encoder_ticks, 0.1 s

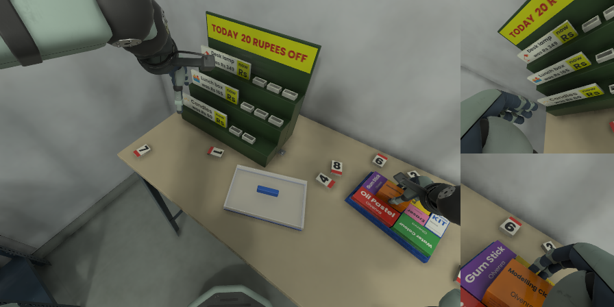R joints 158 26 -43 134 -8 26 8, 373 -460 57, 22 15 -96, 60 -80 1, 45, tips 13 9 104, 21 66 106, 5 66 105, -8 35 49. L joints 152 15 52 98 56 -20 -9, 526 88 279, 0 0 -100, -100 0 0, 81, tips 13 10 103, 18 -89 104, 3 -89 105, -11 -90 102. Torso joints 691. Base. Camera 129 -4 567, 62 -2 -79, -4 -100 0
3845,2347,1563,3569,1957,2348,2135,45,13,9,104,21,66,106,5,66,105,-8,35,49,3779,2218,2634,3161,2682,1820,1942,81,13,10,103,18,-89,104,3,-89,105,-11,-90,102,691,0,0,2048

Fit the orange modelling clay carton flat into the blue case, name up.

3851,2373,1535,3568,1910,2357,2101,30,13,16,104,20,62,105,5,64,104,-8,35,48,3779,2217,2635,3162,2682,1822,1943,81,13,10,103,18,-89,104,3,-89,105,-11,-90,102,692,0,0,2048
